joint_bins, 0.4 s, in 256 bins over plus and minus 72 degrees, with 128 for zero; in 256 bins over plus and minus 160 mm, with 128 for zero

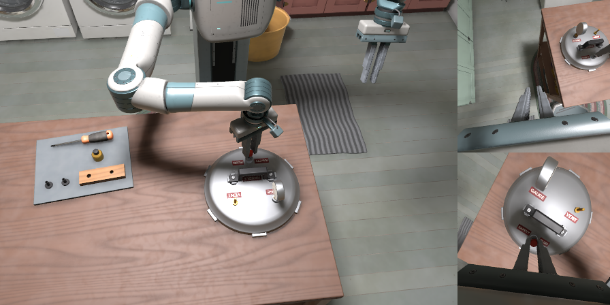R joints 92 24 -83 98 -88 97 56, 601 -68 97, 0 0 -100, 31 -95 0, 18. L joints 127 65 -100 126 -79 84 53, 517 310 249, 34 -11 -93, -16 -99 6, 18. Torso joints 572. Base. Camera 1210 -301 1109, -52 14 -85, 22 97 3

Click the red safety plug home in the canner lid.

126 128 127 128 126 127 128 1 128 128 128 128 128 128 128 35 128 128 128 128
